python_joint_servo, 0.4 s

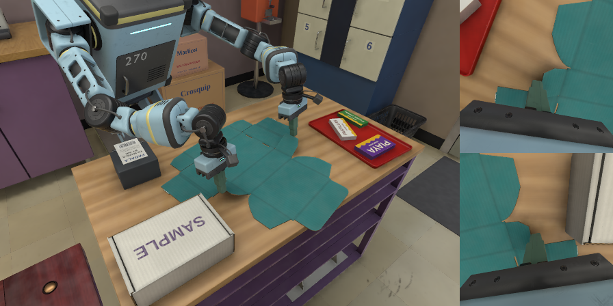R joints 89 14 -45 57 41 -92 27, 682 -190 52, 18 -1 -98, 0 -100 1, 0. L joints 98 18 -66 57 58 -84 34, 683 184 53, 18 1 -98, 0 -100 -1, 0. Torso joints 387. Base. Camera 1073 -582 624, -53 57 -63, 74 67 0
right.servo_j([1.561, 0.239, -0.791, 0.998, 0.710, -1.609, 0.471])
right.gripper.move(0.000)
left.servo_j([1.707, 0.319, -1.158, 0.991, 1.018, -1.474, 0.587])
left.gripper.move(0.000)
torso.move(0.387)
base.move(0.000, 0.000, 0.000)

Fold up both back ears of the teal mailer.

right.servo_j([1.528, 0.262, -0.823, 0.965, 0.735, -1.529, 0.451])
left.servo_j([1.655, 0.329, -1.158, 0.955, 1.006, -1.403, 0.551])
